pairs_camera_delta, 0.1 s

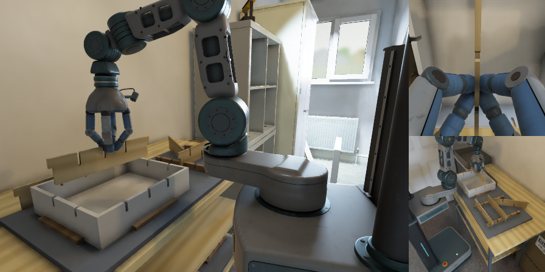R -262 27 646, -1 98 19, 24 19 -95, 6, tips 0 -12 156, 13 0 156, 0 13 156, -12 0 156. Base. Camera 1189, -1 -97 -23

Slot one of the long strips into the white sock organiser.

position x=-1 y=+9 z=-1 rotation rx=-0.1 ry=+0.1 rz=+0.4 grip=-6 thumb thumb_x=+0 thumb_y=+21 thumb_z=-13 index index_x=-33 index_y=+0 index_z=-26 middle middle_x=+0 middle_y=-34 middle_z=-26 ring ring_x=+34 ring_y=+0 ring_z=-27 | base forward=+0 left=+0 turn_left=+0.0
